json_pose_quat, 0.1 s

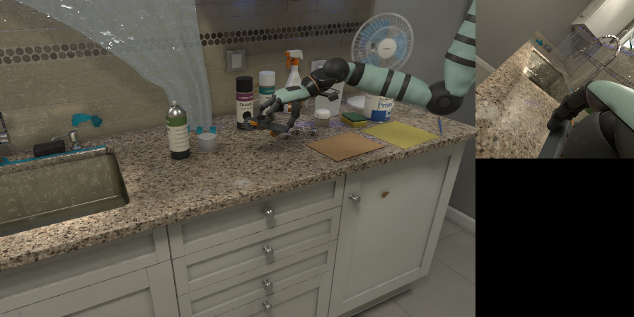R -34 541 1039, -6 37 -93, -40 84 37, 63, tips 15 8 124, 23 74 125, 5 98 125, -12 43 56, -28 40 51. Base. Camera -1006 471 1405, 88 17 -44, 18 -98 -3
{"arm": {"position": [-0.034, 0.541, 1.039], "rotation": [0.008, -0.208, 0.959, 0.192], "gripper": 0.063, "thumb": [0.015, 0.008, 0.124], "index": [0.023, 0.074, 0.125], "middle": [0.005, 0.098, 0.125], "ring": [-0.012, 0.043, 0.056], "little": [-0.028, 0.040, 0.051]}, "base": [0.000, 0.000, 0.000]}

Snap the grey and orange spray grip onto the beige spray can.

{"arm": {"position": [-0.034, 0.560, 1.053], "rotation": [-0.039, -0.150, 0.968, 0.199], "gripper": 0.049, "thumb": [0.015, 0.029, 0.122], "index": [0.024, 0.075, 0.125], "middle": [0.005, 0.076, 0.123], "ring": [-0.012, 0.042, 0.056], "little": [-0.027, 0.040, 0.051]}}
